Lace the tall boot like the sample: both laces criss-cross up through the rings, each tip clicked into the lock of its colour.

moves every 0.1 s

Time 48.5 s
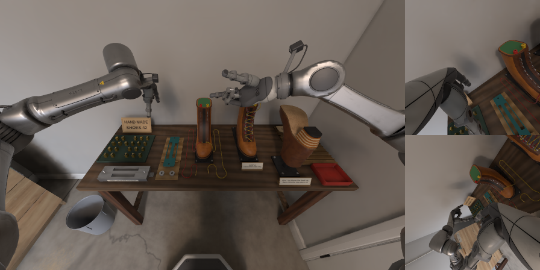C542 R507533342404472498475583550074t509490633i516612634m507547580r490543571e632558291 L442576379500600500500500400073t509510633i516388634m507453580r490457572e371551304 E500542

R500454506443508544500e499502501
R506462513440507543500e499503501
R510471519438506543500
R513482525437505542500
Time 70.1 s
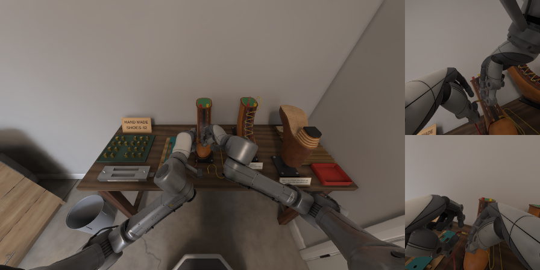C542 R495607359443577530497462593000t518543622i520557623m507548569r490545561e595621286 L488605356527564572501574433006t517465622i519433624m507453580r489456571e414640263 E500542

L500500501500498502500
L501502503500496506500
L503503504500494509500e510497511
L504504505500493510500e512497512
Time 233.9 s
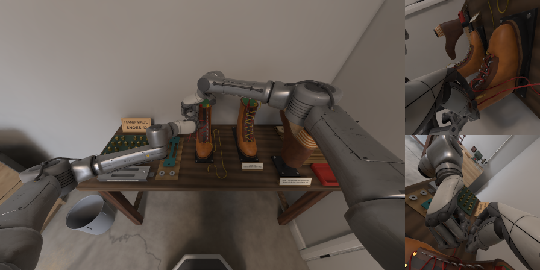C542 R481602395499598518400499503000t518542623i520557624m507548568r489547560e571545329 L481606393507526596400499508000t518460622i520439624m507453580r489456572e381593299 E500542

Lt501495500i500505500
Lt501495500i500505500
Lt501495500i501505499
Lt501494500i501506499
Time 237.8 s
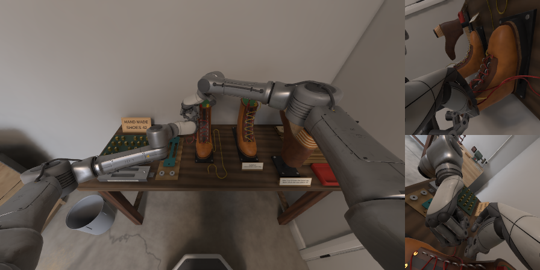C542 R481602395499598518400499503006t517535622i519567624m507547578r489544571e571545329 L481607393507526596400499508000t519455623i519443625m507452573r489455565e381593299 E500542

Rm500500502
R502494499m500500502
R504489498
R509485497504503502500 L503498497501494497500
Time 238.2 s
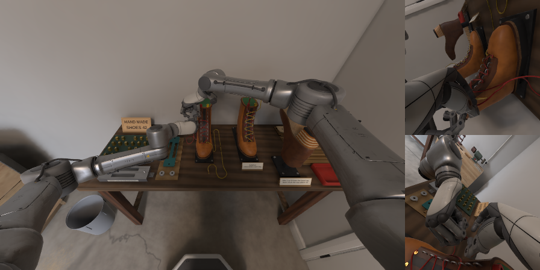C542 R481600395499598518400499503006t517535622i519567624m507547579r489544571e572544329 L482607393507526596400499508000t519455623i519443625m507452573r489455565e381593299 E500542

R515484495508507504500 L505497494502486494500
R523488494510513507500 L509496490502478489500
R527495492509517511500 L511495488502471483500i501507496
R528501490507519513500 L510495489504470477500t501493497m500500499r500500499e568567474
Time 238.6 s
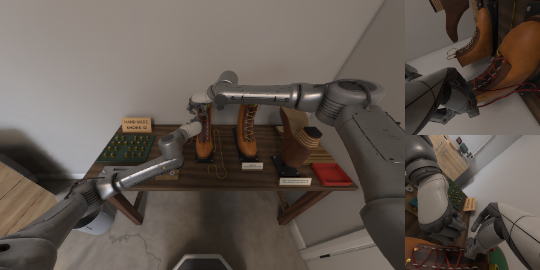C542 R491596393493594532404485522006t517535622i519567624m507547580r489544571e589541324 L483605389479525594406520474000t519455623i519443625m507452573r489455565e395613294 E500542

R528503489506519514500 L509496491507473475500i502508496r500500498e571558470
R526503490504520515500 L508497493510477473500m500500498r500499498e568547468
R526504491502520515500 L507498494513481471500e560535470
R526505494500521517500 L508498496516487470500i501508496e537516486
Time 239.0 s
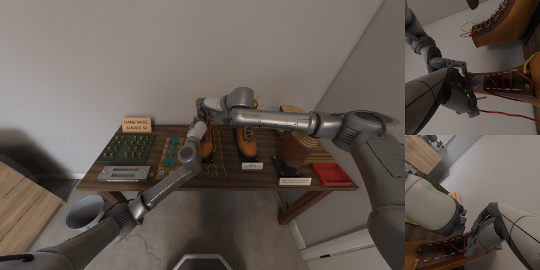C542 R501596390484590540420464548006t517535622i519567624m507547580r489544571e605559316 L485604387461525589434559454000t519455623i520443625m507452571r489454563e422633281 E500542

R524505498499521521500 L508498498517492470500e513498506
R522506501498521524500 L506496501517497469500e503492514
R522508501498520526500 L505496502517502468500e504494511
R522509501499519529500 L505495502516508467500e501495509
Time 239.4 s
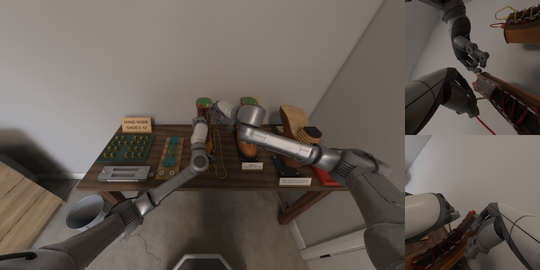C542 R510598390464582544454443568006t517535622i519567624m507547580r489544571e611586303 L489603388470519593471591472000t519455623i520443625m507452571r489454563e426632283 E500542

R521510500500518531500 L504494501515513467500e496493510
R517511501502514529500 L504495504513514472500
R511511503503510525500 L504497509511512479500
R504509504503506516500 L503498510507507488500
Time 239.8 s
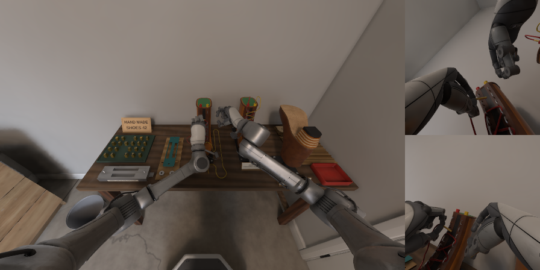C542 R515600391445565553489431572006t517535622i519567624m507547580r489544571e602616286 L492601390492510599501600490000t519455623i520443625m507452571r489454563e424629288 E500542

R500506504 L503499508
R498502502 L502499504i501507496
R499501500500501500500 Lt501495498i501506497m500500501
R499500499 Lr500501501
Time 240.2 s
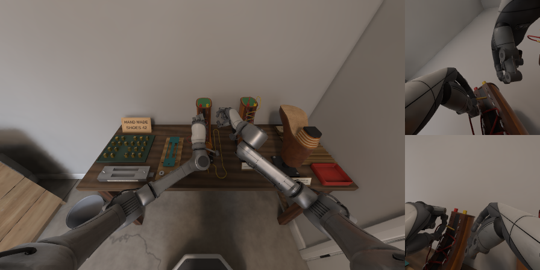C542 R515602392443561555495430571006t517535622i519567624m507547580r489544571e598621283 L493601393494508600504600493000t519456623i520443625m507452571r489454563e426628290 E500542

Lm500500502
Lr500501502
hold
L499499499
R498499500 L498499499m500500501
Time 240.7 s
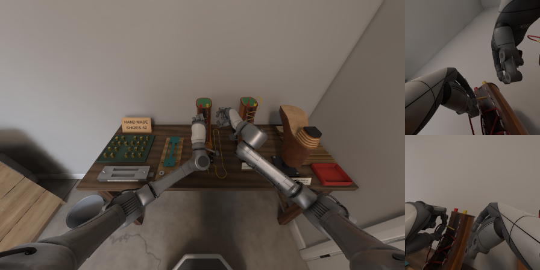C542 R515602392443561555495430571006t517535622i519567624m507547580r489544571e597621283 L493601393494508600504600492000t519456623i520443625m507452573r489455565e426628290 E500542

hold
hold
hold
hold
R499499501503499500500 L502498502502491496500
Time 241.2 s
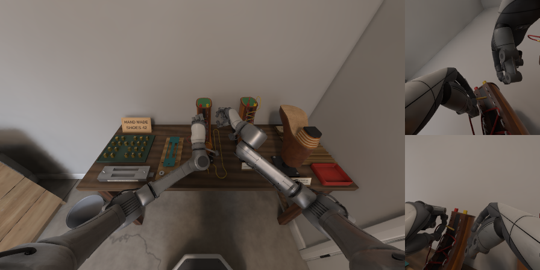C542 R515602393443561556494430571006t517535622i519567624m507547580r489544571e597621284 L492601393493508599505600493000t519456623i520443625m507453573r489455565e426628290 E500542

R498500502505499500500 L504498505504483492500
R498501503506499501500 L506499505503486494500
R498500503506498501500 L505500504t501494498
R496499503506498500500 L502500504499502500500m500500499
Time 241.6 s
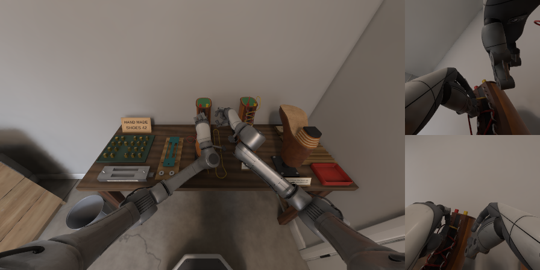C542 R514602394441556559494425565006t517535622i519567624m507547580r489544571e593624282 L493601395478505597512599498000t519456623i520443625m507453573r489455565e438627292 E500542

R496500503506498500500 L501500503499509500500
R496500503506498501500 L501500504500514499500
R497500503506498501500 L501500505500518499500m500500501
R497500503506499500500 L503500505499520499500
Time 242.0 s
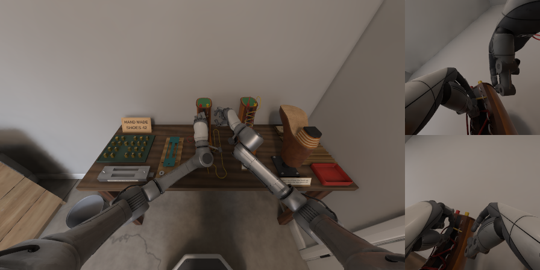C542 R513602396439549562492418557006t517535622i519567624m507547580r489544571e590626282 L496601398500506600512599494000t519456623i520443625m507453573r489455565e431626294 E500542

R497500503506499500500 L504500505500520499500
R497500503506498501500 L504500503500517499500
R497500502506498501500 L504500502500514499500
R499500501504499500500
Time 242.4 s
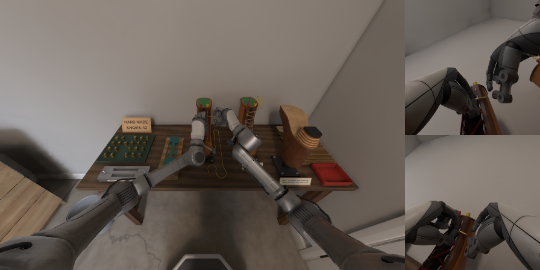C542 R512603398437544564491414550006t517535622i519567624m507547580r489544571e586629281 L499602399523506597512599491000t519456623i520443625m507453574r489455565e421621297 E500542

L500499500500503500500
R500498499 L500499499
hold
hold
hold
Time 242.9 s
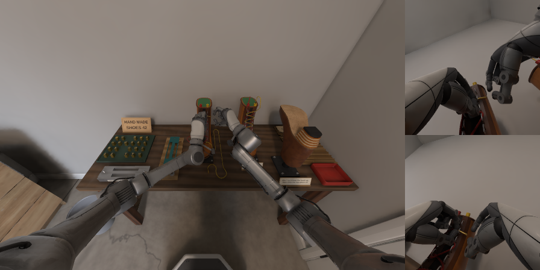C542 R512603398437544565491414550006t517535622i519567624m507547580r489544571e585629281 L499602400524506597512599491000t519456623i520443625m507453574r489455565e420620298 E500542

R496500500503502507500
R493501502507503513500
R489503502508504515500
R488502503507504514500
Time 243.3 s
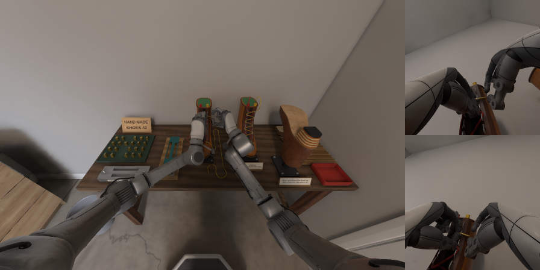C542 R509603399434526570509410542006t517535622i519567624m507547580r489544571e569636276 L499602400524506597512599491000t519456623i520443625m507453574r489455565e420620298 E500542

R489502502504503509500
R492500501
hold
hold
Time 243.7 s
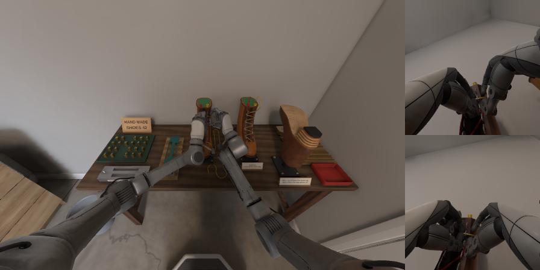C542 R506603400434521572514409540006t517535622i519567623m507547580r489544571e558638275 L499602400524506597512599491000t519456623i520443625m507453574r489455565e420620298 E500542

Rt500502500i499499500
Rt501505500i500495500
hold
Rt501505500
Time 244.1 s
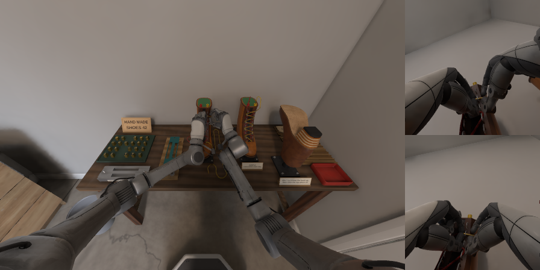C542 R506603400434521572514409540000t518539622i519563624m507547580r489544571e558638275 L499602400524506597512599491000t519456623i520443625m507453574r489455565e420620298 E500542

Rt501505500i501495500
Rt501505500i501495500
Rt501505500
Rt500501500i500499500
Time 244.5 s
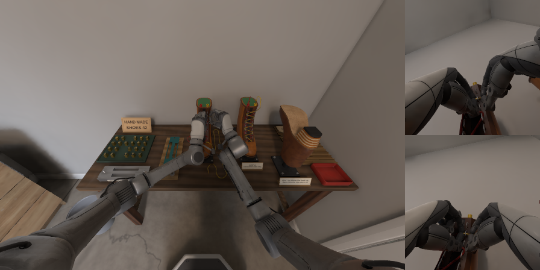C542 R506603400434521572514409540000t518543623i519560624m507547580r489544571e558638275 L499602400524506597512599491000t519456623i520443625m507453574r489455565e420620298 E500542

Rt500504498i500495497m500500499r500500499
Rt501508496i502491495m500500497r500500497
Rt501512494i502488493m500500496
Rt501510496i502491495r500500497
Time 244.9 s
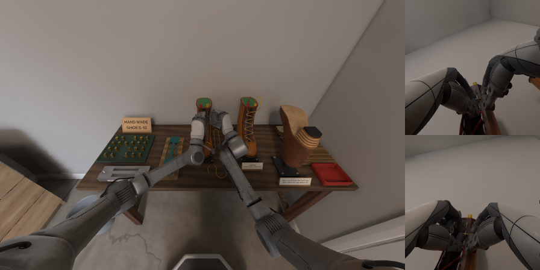C542 R506603400434521572514409540000t519544622i520558623m507547577r489544569e558638275 L499602400524506597512599491000t519456623i520443625m507453574r489455565e420620298 E500542

Rt501509496i501492496m500500497r500500497
Rt501506498i501496498m500500497r500500497
Rt500505498m500500497r500500497
Rt500505498i500497499m500500497r500501497
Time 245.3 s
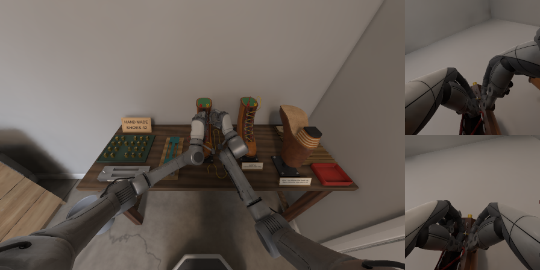C542 R506603400434521572514409540000t519544622i520558623m507547573r489544565e558638275 L499602400524506597512599491000t519455623i520443625m507453574r489455565e420620298 E500542

Rt500505498m500500497r500501497
Rt500505498m500500497 Lt500496498i500504497r500500501
Rt500505498m500501498r500501498 Lt500501499i500499498m499500502r500501503
Lt499507500i499493499r500501505
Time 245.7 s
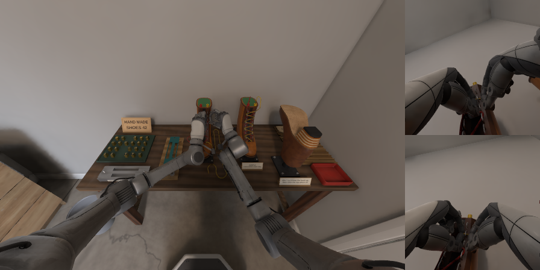C542 R506603400434521572514409540000t519544622i519558623m507547570r489545562e558638275 L499602400524506597512599491000t518457623i520442624m507453575r489456567e420620298 E500542

Lt499509499i499491499m500500502r500501505
Lt499508499i499492500m500500502
Li499496500m500500502
Lt500501500m500500502
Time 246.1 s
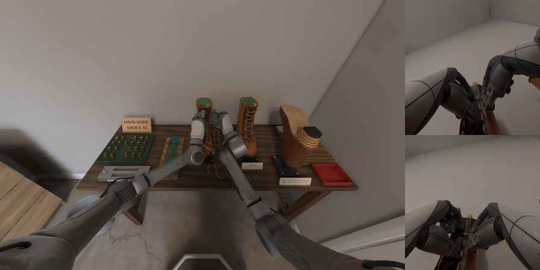C542 R506603400434521572514409540000t519544622i519558623m507548570r489546562e558638275 L499602400524506597512599491006t517465622i518433624m507453578r489457571e420620298 E500542

Lm500500502
Lm500500502
R502499499 L498499498m500500502
R505499498499501499500 L497499498m500500502
R508499496499501498500 L495499498
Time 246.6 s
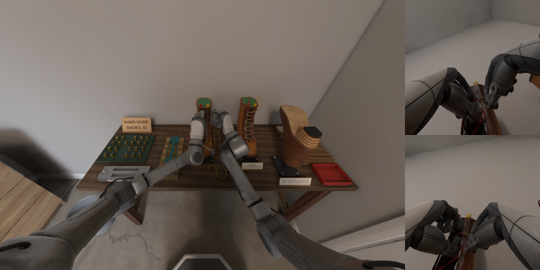C542 R508603400435523572514410541000t519544622i519558623m507548570r489546562e559638274 L498602399524506597512599491005t517465622i518433624m507453580r489457571e420620297 E500542

R511498494498501498500 L496499498
R512497492497502497500 L497499498
R512498492497502496500 L500499496
R511498493497502497500 L502499493
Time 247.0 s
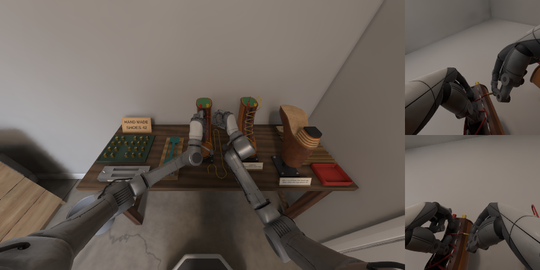C542 R513603397438529573510411544000t519544622i519558624m507548570r489546561e565639272 L498602398524506597512599491005t517465622i518433624m507453580r489457571e418621297 E500542

R511498495497502497500 L505498489499500501500
R511498495496502496500 L506496486496501502500
R512497495495502495500 L508495487490503505500
R513497494494503494500 L511493490484506509500
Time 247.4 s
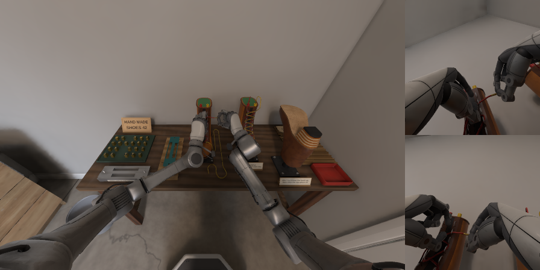C542 R518602396442537573507413549000t519544622i519558624m507548570r489546561e572638271 L501601394526518595506598480005t517465622i518433624m507453580r489457571e417623293 E500542

R513496494494504493500t500506498i501495498m500501499r500501499 L515492493481507511500e500505494
R513496494493504492500t500505498 L518493495482507511500e505500502
R512496495494503493500t500505498 L517495498486506509500e506495507
R509497496495502495500t500506497i501494497 L513497500492504505500
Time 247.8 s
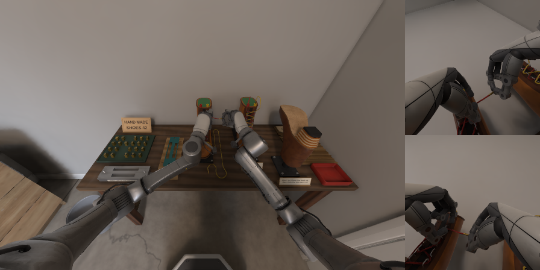C542 R523602394451549572501418557000t519544622i519558624m507549569r489547561e584634273 L508600392530543585489590458005t517465622i518433624m507453580r489457571e418624293 E500542

R505498497497502497500t500505498i501496498m500500499 L508498500497501502500
Rt500505498e509495504
R500499498500500499500t500505498e506497503
Rt500505498m500500501e502498502
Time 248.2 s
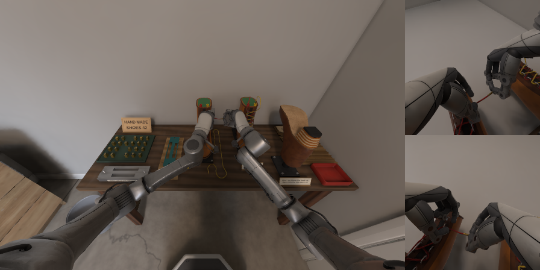C542 R525602393453552571500419559000t519545622i520558624m507549568r489547561e588632273 L509600392530545584488589456005t517465622i518433624m507453580r489457571e419623294 E500542

hold
hold
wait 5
L500500501
L501501504500500501500
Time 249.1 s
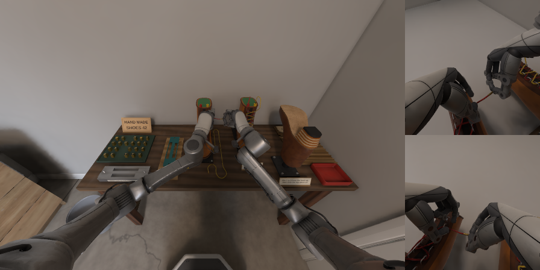C542 R525602393452552571500419559000t519545622i520558624m507549569r489547561e588632273 L509601393530545584488589456005t517465622i518433624m507453580r489457571e420623295 E500542

L502503507500500502500
L503505509501500503500
L502504508501500503500
L501503506
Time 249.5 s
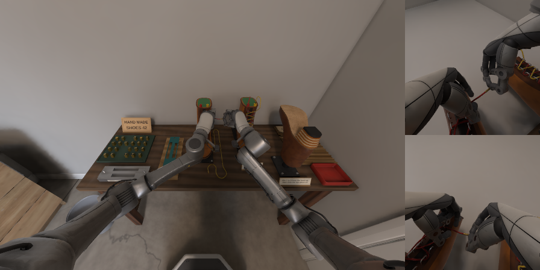C542 R525602393453552571500419559000t519545622i520558624m507549569r489547561e588632273 L510603397528545585485589457005t517465622i518433624m507453580r489457571e421622296 E500542

hold
hold
hold
Lt500497500i500503500
Lt501495500i501505500
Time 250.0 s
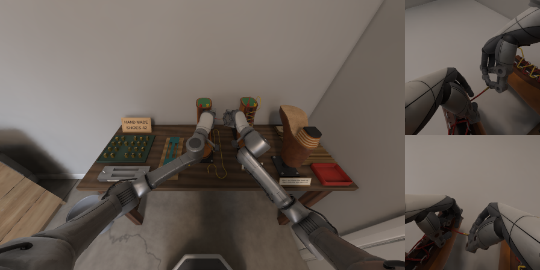C542 R525602393452552571500419559000t519545622i520558624m507549569r489547561e588632273 L511603397528546585485589457005t517465622i518433624m507453580r489457571e422622297 E500542

hold
Lt501495500i501505500
Lt501495500i500505500
Li500505500
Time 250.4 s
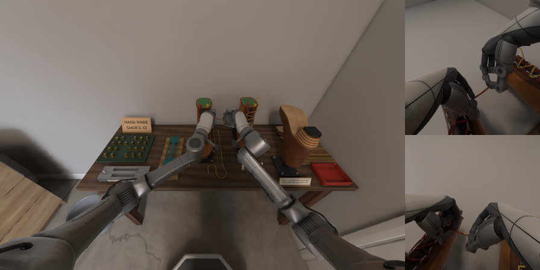C542 R525602393452552571500419559000t519545622i520558624m507549569r489547561e588632273 L511603397528546585485589457000t518458622i519439624m507453580r489457571e422622297 E500542

Lt501495500i500505500
Lt501495500i501505499
Lt501494500i501506499
Lt501496498i501504498
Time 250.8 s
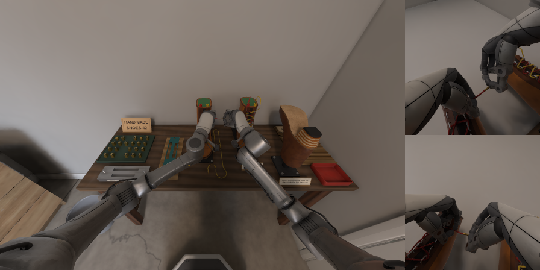C542 R525602393452552571500419559000t519545622i520558624m507549569r489547561e588632273 L511603397528546585485589457000t518457624i519441625m507453580r489457571e422622297 E500542

Lt501492497i501508496m500500497r500500498
Lt501490496i501510495r500500497
Lt501490496m500500496r500500497
Lt501490496m500500497r500500497
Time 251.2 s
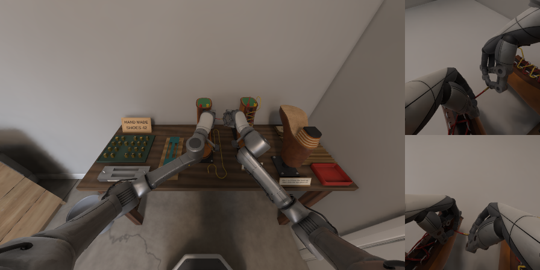C542 R525602393452552571500419559000t519545622i520558624m507549569r489547561e588632273 L511603397528546585485589457000t518457624i519442625m507453577r489457568e422622297 E500542

L498499500t501490496i502509495m500500497r500500497
L495499501t501490496m500500497r500500497
L494499501t501490496m500500497r500500497
Lt501490497m500500497r500499497
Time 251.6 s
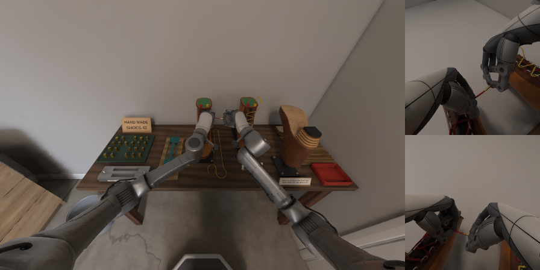C542 R524602393452552571500419559000t519545622i520558624m507549569r489547561e588632273 L510603398528546584485589457000t518457623i520442625m507453573r489457565e421622297 E500542

Rt500506497i500494497 L497499499m500500497r500499497
Rt501508497i501493497m500500499 Lm500500497r500499497
Rt500509496i501492496 Lt501491496m500500497r500499498
Rt501509496 Lt501491496m500499497
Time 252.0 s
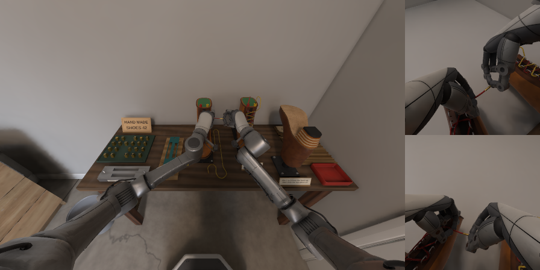C542 R524602393452552571500419559000t519545623i520558624m507549568r489547561e588632273 L509603398528545584485589457000t518457623i520441625m507453570r489455561e421622296 E500542

Rt500504498i500496498 Lt501491496r500498499
Rt500499500i500500499m500500501
Ri500501500 Lt501491497
Rt500499500
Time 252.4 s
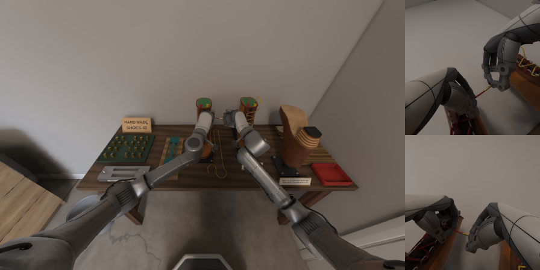C542 R525602393453552571500419559000t519544623i519559624m507549569r489547561e588632273 L509603398528546585485589457000t518457623i520442625m507452568r489453560e420622296 E500542

Rt500497500i500503500m500500502r500499503
Rt499493500i499506500r500499505
Rt499492500i499507500m500497505r500499506
Ri499505500m500499504r500499506
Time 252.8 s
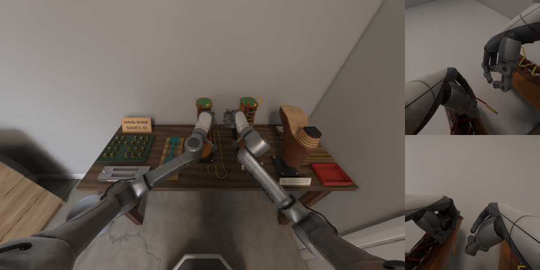C542 R525602393452552571500419559002t518538623i519564624m507548571r489545565e588632273 L509603398528546585485589457000t518457623i520441625m507452568r489453560e420622296 E500542

Rm500499508r500499505
Rm500500504r500498504
R502498498
R505497497m500500502 L499499498
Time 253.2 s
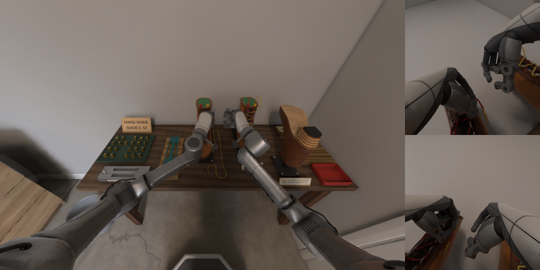C542 R525602393452552571500419559005t517535623i518567624m507546577r489543571e588632273 L509603398528546585485589457000t518457623i520441625m507452568r489453560e420622296 E500542

R507496494498504494500r500500501 L499497496497498504500
R507495491496509485500 L500496494494495510500
R501495488497510476500m499501502 L501495492490497516500e495480519
R494498487500507469500 L501494493487502520500e487468528
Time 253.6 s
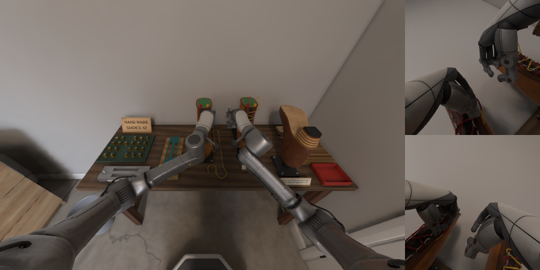C542 R528601390471562573490422562005t517535623i518567624m507547579r489543571e594628276 L509603396518555581475583449000t518457623i520441625m507452568r489453560e419618300 E500542

R489499487502501467500 L501494494486507522500e482459532
R488499488502495467500 L500495494485510523500e481451533
R489499488500491469500 L500495495485512521500e482446531
R491499487499487471500 L500494496484514519500
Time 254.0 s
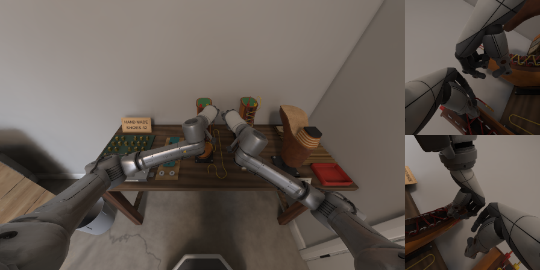C542 R525601385500566575452434558006t517535623i518567624m506547580r489543571e604615285 L509602393506575566445558440000t518457623i520441625m507452568r489453560e411599313 E500542

R491499488499485473500 L499495497484516517500
R490498490499484474500 L498495498485518515500
R486499494501483476500 L498496499485520514500
R483500498504482477500 L497495500485522513500
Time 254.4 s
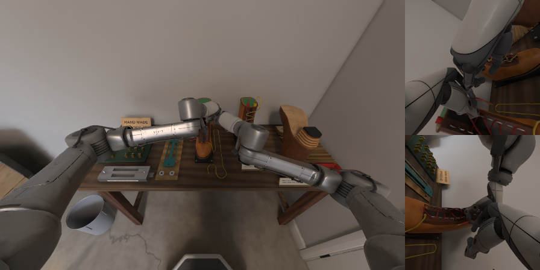C542 R521602381509564576419460543006t517535623i518567624m506547580r489543571e613597294 L508601392501588548419529449000t518457623i520441625m507452568r489453560e406574322 E500542

R482501499509481479500 L497496500485524510500
R482502500514479480500 L497496501486524508500
R482504501518477482500 L498495501487523505500
R483505501520475484500 L498495500487522503500
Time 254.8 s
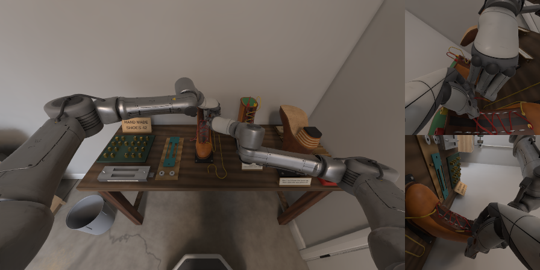C542 R513602382502545589402483511006t517535623i518567624m506547580r489543572e615588298 L507601392502596529403509477000t518457623i520441625m507452568r489453560e407551326 E500542

R486503500515480486500 L500496499489518503500
R489501500509489489500 L501497498492512505500
R493500500504496494500 L501499498496506505500
L500499498
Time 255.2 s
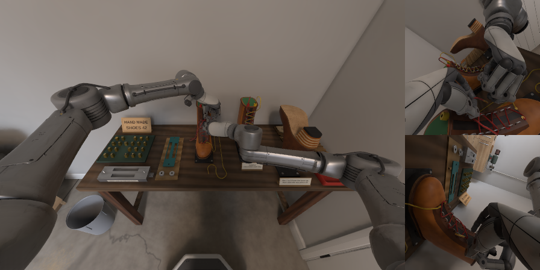C542 R508603383491531595400499491006t517535623i518567624m506547580r489543572e615584300 L507600392501598518400502495000t518457623i520441625m507452568r489453560e414547328 E500542

hold
hold
hold
R499499499500500499500
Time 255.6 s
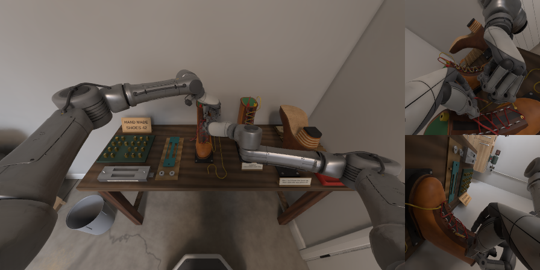C542 R508603383491531595400500490006t517535623i518567624m506547580r489543572e615584300 L507600392500598518400501495000t518457623i520441625m507452568r489453560e414547328 E500542

hold
hold
R497502504503500500500
R496504508505499499500
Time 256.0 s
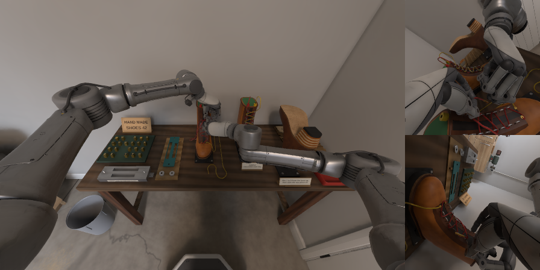C542 R508603384491530595400501490006t517535623i518567624m506547580r489543572e615585300 L507600392500598518400501495000t518457623i520441625m507452568r489453560e414547328 E500542

R496506511505499498500
R497505512
R498503510502500499500
R498501506
